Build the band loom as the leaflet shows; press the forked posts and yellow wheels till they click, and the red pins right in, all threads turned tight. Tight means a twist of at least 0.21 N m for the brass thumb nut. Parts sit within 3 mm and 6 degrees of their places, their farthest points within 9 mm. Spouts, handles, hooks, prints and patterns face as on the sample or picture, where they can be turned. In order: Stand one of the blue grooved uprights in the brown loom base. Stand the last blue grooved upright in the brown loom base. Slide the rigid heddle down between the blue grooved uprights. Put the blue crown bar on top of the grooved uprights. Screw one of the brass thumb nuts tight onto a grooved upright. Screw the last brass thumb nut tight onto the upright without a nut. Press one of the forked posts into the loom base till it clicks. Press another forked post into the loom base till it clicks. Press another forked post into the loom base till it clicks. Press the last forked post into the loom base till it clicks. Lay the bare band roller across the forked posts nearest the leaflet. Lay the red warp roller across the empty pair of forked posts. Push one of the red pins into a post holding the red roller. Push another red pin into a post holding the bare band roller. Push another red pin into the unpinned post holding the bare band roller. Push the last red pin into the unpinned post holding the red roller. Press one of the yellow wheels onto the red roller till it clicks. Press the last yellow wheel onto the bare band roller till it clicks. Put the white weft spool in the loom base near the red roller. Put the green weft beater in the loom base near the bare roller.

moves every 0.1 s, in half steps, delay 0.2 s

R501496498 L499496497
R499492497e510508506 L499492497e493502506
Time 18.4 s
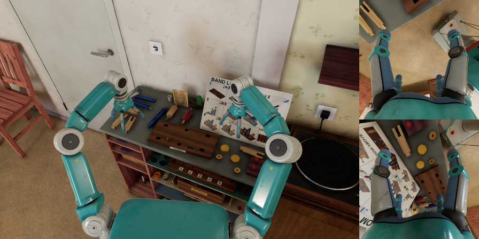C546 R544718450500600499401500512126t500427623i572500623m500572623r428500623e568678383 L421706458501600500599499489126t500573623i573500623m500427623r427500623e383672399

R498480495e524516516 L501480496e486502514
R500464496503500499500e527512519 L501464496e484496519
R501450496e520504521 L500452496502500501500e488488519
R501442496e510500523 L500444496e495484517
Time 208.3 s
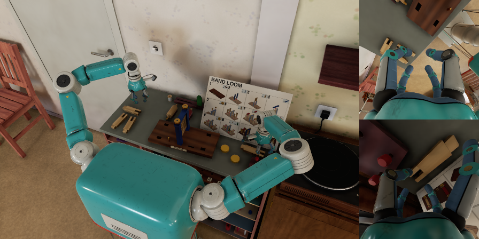C546 R575766450501600499552500585040t500473623i592500611m500526623r456500623e580687382 L429713499501600500585499447042t500527623i527500623m500472623r472500623e362667474

R499498497i502500499
R499504497i501500499
R501514498i501500499
R501524498i501500499
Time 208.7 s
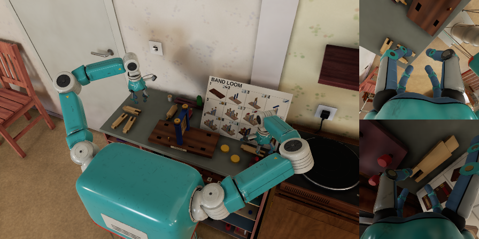C546 R575766450501600499552500585040t500473623i597500607m500526623r456500623e580687382 L429713499501600500585499447042t500527623i527500623m500472623r472500623e362667474

R501530498499500497500
R498528499
R498522499
R499510497
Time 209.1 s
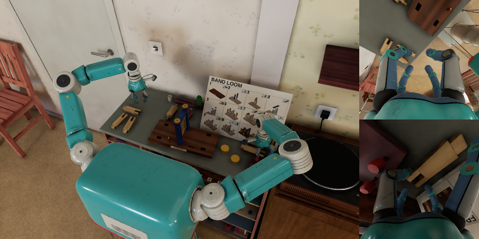C546 R575772449502600498552500585040t500473623i598500606m500526623r456500623e580689383 L429713499501600500585499447042t500527623i527500623m500472623r472500623e362667474

hold
hold
hold
Rt500502500m500499500
Rm500497499
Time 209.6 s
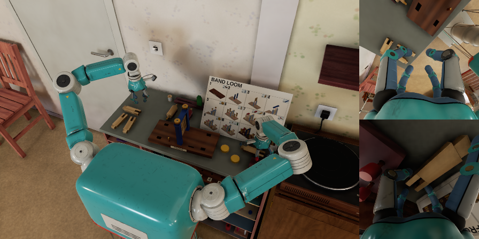C546 R575774449502600498552500585039t500474623i598500606m500526623r456500623e580691384 L429713499501600500585499447042t500527623i527500623m500472623r472500623e361667474

hold
Rt500502500m500497499
Rt500502500m500497499
Rm500497499
Rt500502500
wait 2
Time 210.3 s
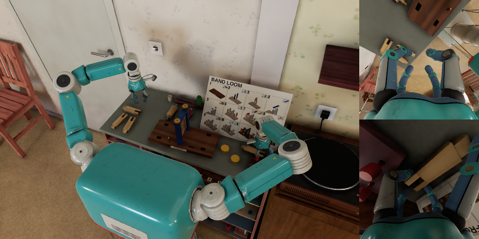C546 R575774449502600498552500585034t500476623i598500606m500524622r456500623e580691384 L429713499501600500585499447042t500527623i527500623m500472623r472500623e362667474

R495480502502500501500
R491460505
R484444509501500503500
R473436513e490470503
R465438518501500503500e487472512
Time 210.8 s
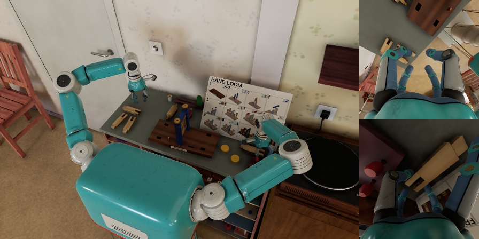C546 R574771450502600499552500585034t500476624i598500606m500523622r456500623e580689383 L429713499501600500585499447042t500527623i527500623m500472623r472500623e362667474

R459446522e484476517
R455460525e483482521
R455470525502500501500e483488526
R461480523e486496525
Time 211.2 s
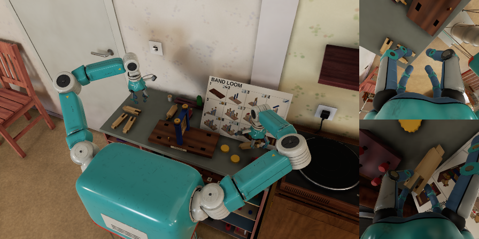C546 R567758454500600500552500585034t500476624i598500606m500523622r456500623e577683385 L429713499501600500585499447042t500527623i527500623m500472623r472500623e362667474

R464488520501500503500e487496523
R467494519
R467496517
R473496515
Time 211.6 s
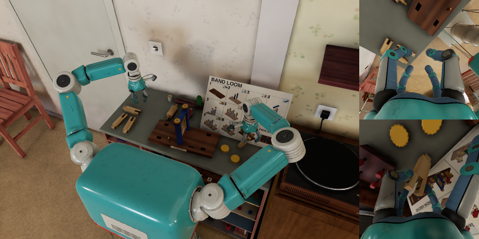C546 R558754460499600501552500585034t500476624i598500606m500523622r456500623e574681390 L429713499501600500585499447042t500527623i527500623m500472623r472500623e362667474

R478498511
R487498506
hold
hold
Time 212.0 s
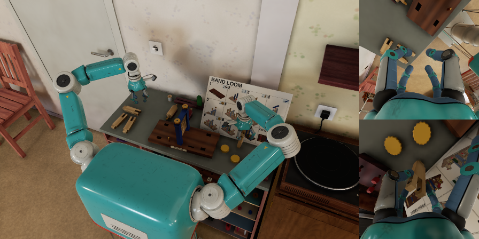C546 R552754463499600500552500585034t500476624i598500606m500523622r456500623e571681395 L429713499501600500585499447042t500527623i527500623m500472623r472500623e361667474

hold
Ri466500517m500502501r508500500
Ri462500517r512500500
Rr512500500
Ri480500503r512500500
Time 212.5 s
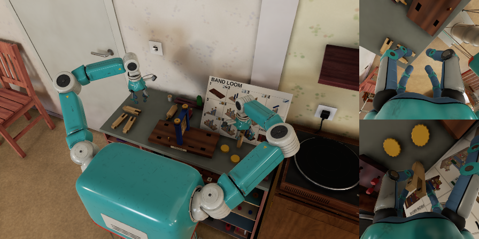C546 R552754463499600501552500585034t500476624i593500610m500524622r457500623e571681395 L429713499501600500585499447042t500527623i527500623m500472623r472500623e361667474

Ri485500501r512500500
Ri487500501r512500500
Ri487500501r512500500
Ri488500500r512500500
